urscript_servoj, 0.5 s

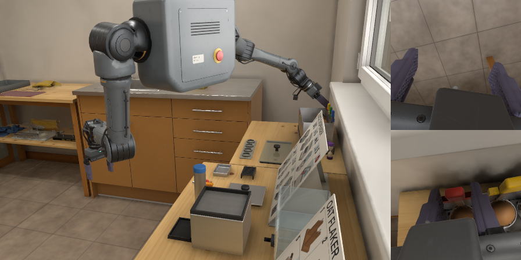R joints 59 60 131 56 30 18 -64, -120 -908 168, -64 -35 -69, -48 88 0, 38. L joints 6 -2 -19 83 3 -90 16, 450 111 -13, 0 0 -100, 0 -100 0, 94. Torso joints 478. Base. Camera -783 802 613, 65 -69 -31, -74 -68 -4
servoj([1.0348, 1.0461, 2.2820, 0.9750, 0.5154, 0.3184, -1.1214]) # right
rq_move(152) # right
servoj([0.1101, -0.0375, -0.3262, 1.4533, 0.0527, -1.5697, 0.2756]) # left
rq_move(0) # left
set_torso([0.478])
set_base([0.000, 0.000, 0.0000])

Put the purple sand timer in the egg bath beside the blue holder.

servoj([1.2193, 1.0340, 2.1305, 1.0575, 0.6151, 0.3618, -1.0807]) # right
servoj([0.1084, -0.0383, -0.3284, 1.4536, 0.0535, -1.5690, 0.2770]) # left
set_base([0.000, 0.000, 0.0003])
